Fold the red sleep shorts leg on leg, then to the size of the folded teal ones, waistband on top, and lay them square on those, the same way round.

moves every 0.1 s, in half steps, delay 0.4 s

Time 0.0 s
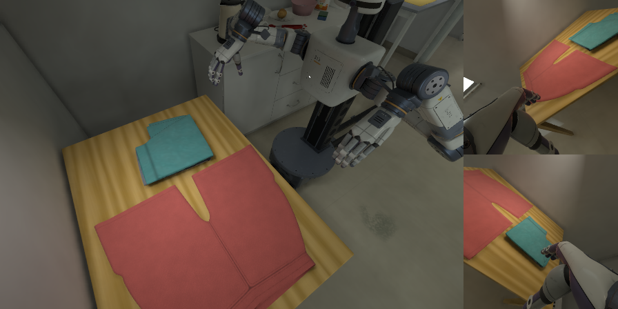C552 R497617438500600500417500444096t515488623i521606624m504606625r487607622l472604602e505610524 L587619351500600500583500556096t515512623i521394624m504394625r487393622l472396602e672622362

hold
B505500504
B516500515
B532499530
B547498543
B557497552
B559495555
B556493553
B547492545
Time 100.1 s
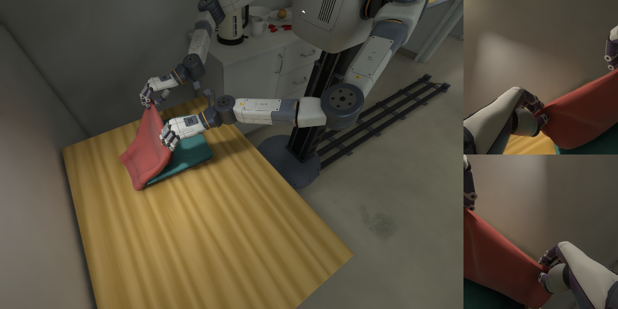C552 R425636416451583474427445460002t509546620i519560625m504565627r487558623l472557609e479588519 L449636372442581489572557539000t524453621i523437627m504443625r489453619l472447609e571590362

R530522516 L528520514
R528524516498500501500 L530524516498500501500
R528524516 L530524516e520516500
R528524516499500503500 L528524516499500503500e520514500
R528522516 L528522514
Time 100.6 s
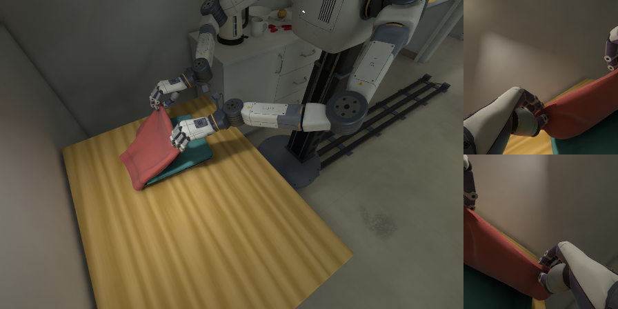C552 R431641420450583474428444460002t509546620i519560625m504565627r487558623l472557609e481592522 L456641375441580488572558539000t524453621i523437627m504443625r489453619l472447609e577595362

R528524516 L530524516
R528524514498500501500e506510510 L530524516499500503500
R528522514 L528522514
R528522514499500503500 L525522513
R528520514 L525520513
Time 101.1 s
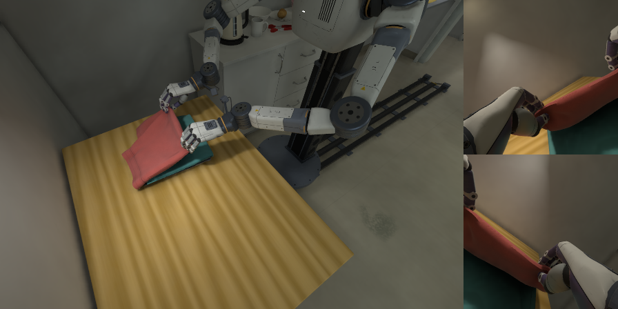C552 R438647424449582473428443460002t509546620i519560625m504565627r487558623l472557609e484595526 L462647379440579488571559538000t524453621i523437627m504443625r489453619l472447609e582599362

R525520513 L525520513
R522518512 L524518512498500501500e514508503
R520516511 L522516510e512506502
R520516511498500501500 L519516509e510508502
R517514510 L517516510501500502500e512510504
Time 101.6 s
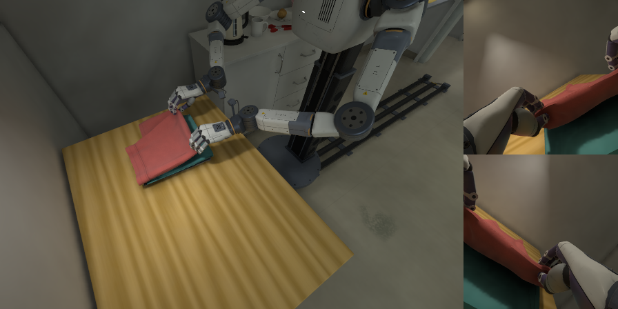C552 R445653427448581473429442460002t509546620i519560625m504565627r487558623l472557609e486598528 L469652382439578487570560538000t524453621i523437627m504443625r489453619l472447609e587604363

R515512509499500503500 L516512508
R511508506 L514508507
R508506503 L508506503
L503502501
hold
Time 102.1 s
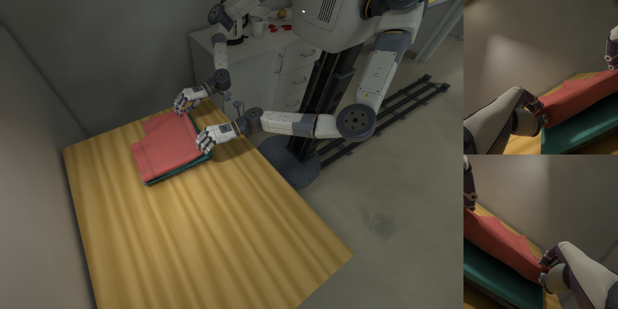C552 R449656430448581472429441461002t509546620i519560625m504565627r487558623l472557609e488601530 L473656385438578487569562538000t524453621i523437627m504443625r489453619l472447609e590606364

hold
R503500501 L503500501
R507502501499502498500 L505502502
R510504502 L509504501
R512504502 L509504501
R512504504 L509504501
